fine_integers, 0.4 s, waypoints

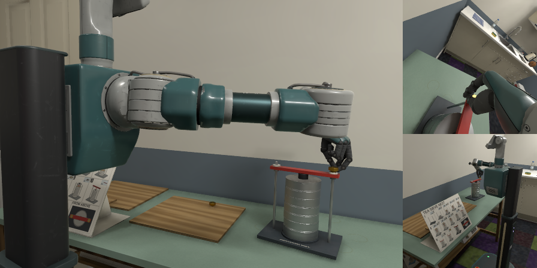R 545 -453 246, 1 1 -100, -7 -100 -1, 0, tips 14 48 119, 24 49 124, 9 59 126, -10 41 58, -21 40 53. Base. Camera -368 -553 416, 84 53 -10, 53 -85 2
54512,-45251,24556,-31267,1037,-203,0,1402,4761,11892,2358,4941,12444,886,5934,12557,-973,4105,5822,-2149,4003,5304,0,0,0

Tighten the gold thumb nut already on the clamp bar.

54159,-44900,24470,-31221,1000,-75,3777,1502,2061,12392,2406,7224,12550,590,7592,12449,-969,4014,6436,-2169,3928,5837,-28,51,3
